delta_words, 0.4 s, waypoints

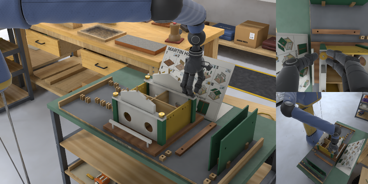R 235 772 1384, 0 100 -1, -71 -1 -71, 24, tips 0 -24 176, 15 22 178, -15 23 178. Base. Camera 968, -1 49 87, 100 3 0

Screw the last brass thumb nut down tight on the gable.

R left 4 away 1 ccw 47 open 1t500500500i500501500m500500500 B500500500
